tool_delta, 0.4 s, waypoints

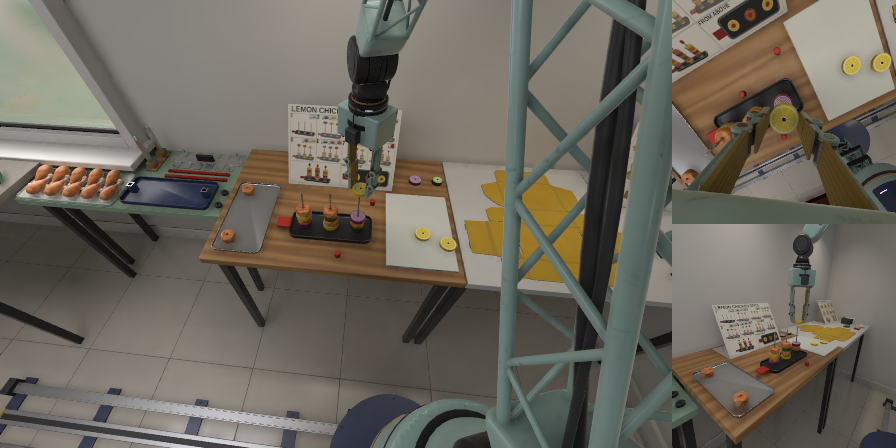R 74 563 602, 1 100 -1, 74 -1 -67, 49. Camera 786, 0 78 63, 100 0 0

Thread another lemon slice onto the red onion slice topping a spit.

R500498549502501500497
